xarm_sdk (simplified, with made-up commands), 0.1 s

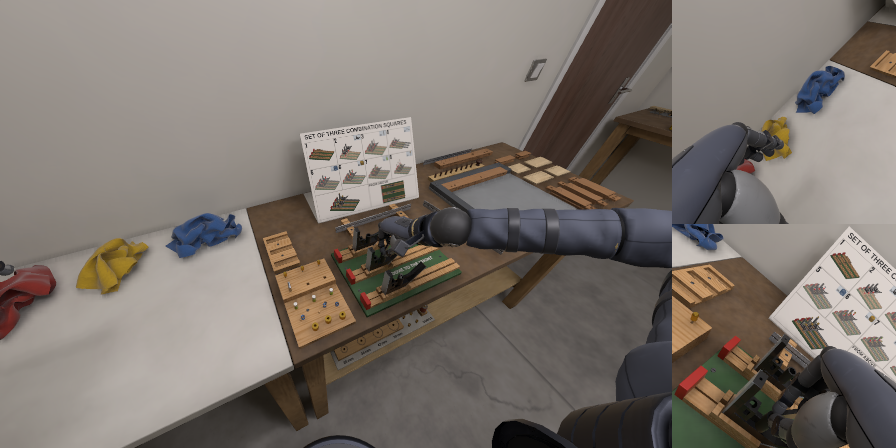R 519 -247 78, 12 7 -99, 95 30 14, 0, tips 15 38 124, 17 52 125, 6 44 70, -10 41 61, -22 40 56. L 371 371 306, 0 0 -100, -100 0 0, 96, tips 15 12 123, 21 -106 124, 4 -106 125, -13 -107 122, -28 -104 102. Base. Camera 131 -19 569, 72 -18 -68, -24 -97 0
right.set_servo_cartesian([518.8, -246.8, 78.3, 172.0, -2.0, 107.6])
right.set_gripper_position(0)
right.move_thumb(15.2, 37.6, 123.7)
right.move_index(16.8, 51.5, 124.8)
right.move_middle(6.2, 43.7, 69.7)
right.move_ring(-9.8, 41.1, 61.5)
right.move_little(-21.6, 39.8, 56.0)
left.set_servo_cartesian([371.2, 371.3, 305.9, -180.0, -0.1, -90.0])
left.set_gripper_position(850)
left.move_thumb(15.1, 12.0, 123.1)
left.move_index(21.1, -105.7, 124.2)
left.move_middle(4.0, -106.2, 125.3)
left.move_ring(-12.5, -106.9, 121.5)
left.move_little(-28.1, -104.4, 102.2)
base.move(0.0, 0.0, 0.0)

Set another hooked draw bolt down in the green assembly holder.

right.set_servo_cartesian([518.7, -247.8, 76.9, 172.2, -2.0, 107.5])
right.set_gripper_position(65)
right.move_thumb(15.3, 31.5, 124.0)
right.move_index(14.8, 63.5, 125.8)
right.move_middle(6.3, 43.8, 74.5)
right.move_ring(-9.9, 41.1, 64.5)
right.move_little(-21.5, 39.1, 59.3)
left.set_servo_cartesian([371.4, 370.9, 306.0, -180.0, -0.1, -90.0])
